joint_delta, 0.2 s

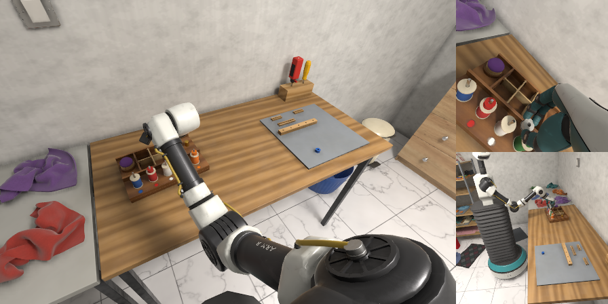R joints 38 0 87 2 -84 -3, 617 -219 924, 1 1 -100, 100 7 1, 12, tips 15 32 124, 24 60 125, 6 59 125, -10 42 56, -22 42 50. Torso joints 348. Base. Head -37 43. Camera 76 -52 1453, 56 -44 -70, -60 -80 2

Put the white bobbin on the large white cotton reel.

R504492490500506492488t501511497i499493498m501495498r500499501l500500500 B500500500 E501500
